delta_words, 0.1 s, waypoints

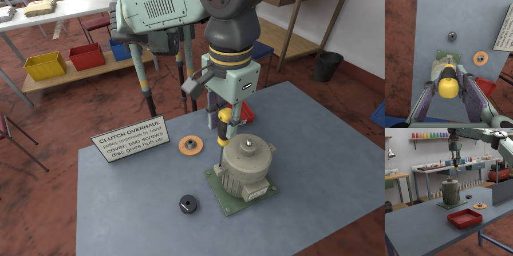R 46 296 275, 0 100 0, -55 0 83, 31. Base. Camera 628, -6 74 67, 100 8 0

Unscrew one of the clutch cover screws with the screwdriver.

R left 1 down 4 near 1 cw 11 close 9 B500500500
